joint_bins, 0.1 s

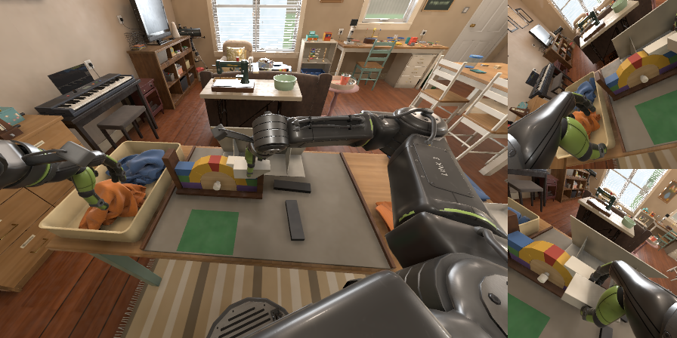R joints 93 47 -88 125 56 -90 102, 466 -147 1008, 6 16 -99, 93 -36 0, 40, tips 15 19 124, 24 74 125, 6 74 125, -10 42 56, -22 42 51. L joints 86 59 -63 127 71 -89 53, 435 198 1076, 1 1 -100, -98 19 0, 62, tips 14 -8 124, 24 -85 125, 6 -85 125, -10 -40 66, -21 -39 60. Torso joints 407. Base. Head -20 45. Camera 99 -27 1384, 66 -24 -71, -34 -94 0

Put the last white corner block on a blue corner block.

129 112 127 110 128 129 128 67 128 128 128 128 128 128 128 128 128 128 128 128 128 128 128 127 128 128 129 127 129 128 165 128 128 128 128 128 128 128 128 128 128 128 128 128 128 128 129 128 128 128 128 128
